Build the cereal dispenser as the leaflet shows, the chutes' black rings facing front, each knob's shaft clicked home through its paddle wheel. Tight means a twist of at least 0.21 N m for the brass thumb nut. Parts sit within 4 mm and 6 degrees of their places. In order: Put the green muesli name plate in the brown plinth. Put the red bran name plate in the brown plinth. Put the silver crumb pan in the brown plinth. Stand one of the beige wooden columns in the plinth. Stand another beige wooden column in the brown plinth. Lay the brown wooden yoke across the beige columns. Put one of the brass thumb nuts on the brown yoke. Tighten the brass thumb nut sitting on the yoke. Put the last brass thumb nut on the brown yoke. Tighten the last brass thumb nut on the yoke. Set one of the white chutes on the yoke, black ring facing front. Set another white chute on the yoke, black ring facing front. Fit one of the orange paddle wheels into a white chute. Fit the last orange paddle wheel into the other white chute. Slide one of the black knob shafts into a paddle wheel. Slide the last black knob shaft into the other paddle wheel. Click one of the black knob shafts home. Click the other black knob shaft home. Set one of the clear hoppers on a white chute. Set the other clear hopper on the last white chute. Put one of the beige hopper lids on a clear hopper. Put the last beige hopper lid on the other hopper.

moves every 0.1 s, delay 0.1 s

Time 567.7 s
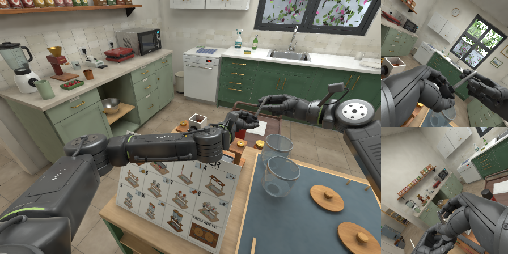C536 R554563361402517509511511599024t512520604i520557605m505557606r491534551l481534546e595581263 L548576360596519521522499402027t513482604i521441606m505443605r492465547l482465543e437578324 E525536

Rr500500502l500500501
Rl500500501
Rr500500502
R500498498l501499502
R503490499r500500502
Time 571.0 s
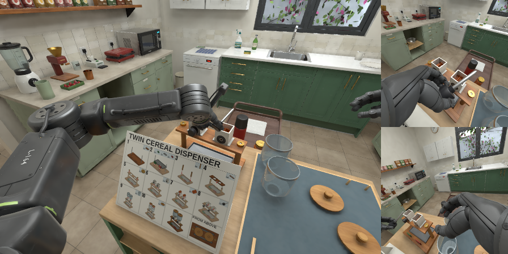C536 R600551330429563530538498593026t512520604i520558605m505559606r492534555l482532550e620567232 L520586364562577512547475415027t513482604i520441605m505443605r491464547l481465543e430554325 E525536

R542498464500508483500 L485528501484493517500e519472503
R542498464499507483500 L487531500484492517500e523474503
R542498464499507483500 L492538500486489516500e533480505
R541498465500507484500 L498546501488487515500e540488506
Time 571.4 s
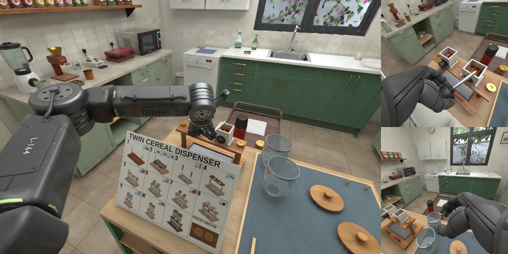C536 R614551320444575536544491589026t512520604i520558605m505559606r492534555l482532550e624563221 L516596364546589502559471424027t513482604i520441606m505443605r491464547l481465543e436545327 E525536

R541498465500507484500 L505554502490484514500e550493506
R539498467500507484500 L509557501493483512500e557497505
R528498475500505488500 L508542501496487508500e545497502
L504523500e529499501
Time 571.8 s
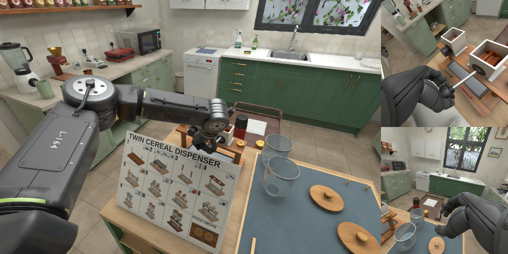C536 R627551310461583539549483586026t512520604i520558605m505559606r492534555l482532550e625561210 L518614365534594499574473438027t513482604i520441606m505443605r491464547l481465543e451543328 E525536

Le513499500
R499498498
hold
hold
